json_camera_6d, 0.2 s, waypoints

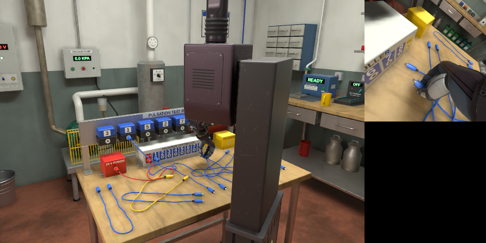R 109 171 1343, -25 93 28, 86 8 50, 8, tips 14 27 105, 17 48 106, 4 47 105, -10 41 102, -23 42 92. Base. Camera 1414, 0 -96 -28
{"arm": {"position": [0.109, 0.171, 1.343], "rotation": [-0.442, -0.368, 0.818, 0.862, 0.078, 0.501], "gripper": 0.008, "thumb": [0.014, 0.027, 0.105], "index": [0.017, 0.048, 0.106], "middle": [0.004, 0.047, 0.105], "ring": [-0.010, 0.041, 0.102], "little": [-0.023, 0.042, 0.092]}, "base": [0.000, 0.000, 0.000]}

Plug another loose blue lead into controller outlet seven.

{"arm": {"position": [0.118, 0.171, 1.339], "rotation": [-0.439, -0.389, 0.810, 0.815, 0.208, 0.542], "gripper": 0.000, "thumb": [0.015, 0.046, 0.098], "index": [0.017, 0.037, 0.102], "middle": [0.004, 0.041, 0.103], "ring": [-0.010, 0.039, 0.101], "little": [-0.023, 0.042, 0.092]}, "base": [0.000, 0.000, 0.000]}
